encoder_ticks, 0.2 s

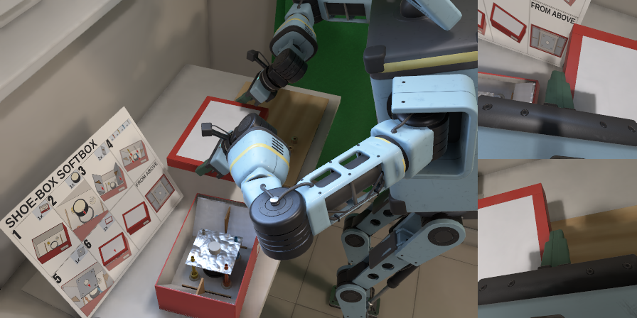R joints 93 30 -95 122 -150 94 99, 480 -97 144, 67 -7 -74, -9 -100 1, 0. L joints 96 53 -96 126 -147 72 81, 504 206 148, 66 -4 -75, -7 -100 -2, 0. Torso joints 469. Base. Camera 201 1047 1027, 17 -71 -69, -97 -24 0
3102,2384,967,3440,340,3120,3173,0,3139,2646,950,3481,371,2863,2967,0,469,0,0,2048

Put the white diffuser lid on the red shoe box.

3134,2276,927,3427,369,3160,3250,0,3132,2762,943,3557,358,2828,2952,0,469,0,0,2048
